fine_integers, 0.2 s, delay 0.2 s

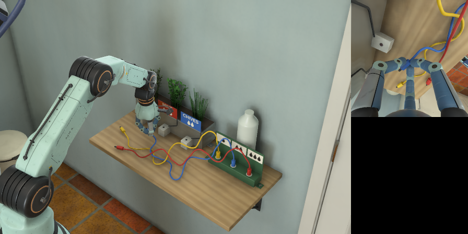R 520 324 58, 6 1 -100, -96 -28 -6, 9, tips 0 -17 147, 8 6 145, -8 7 145. Base. Camera -115 -1028 1290, 38 69 -62, 87 -49 0
51961,32397,5773,-24825,18516,-588,895,0,-1664,14670,843,639,14508,-772,669,14460,0,0,0

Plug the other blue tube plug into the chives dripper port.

53476,30521,7594,-26855,19301,-3835,4,0,-565,14170,43,39,14008,-72,69,13960,-8,-8,-6
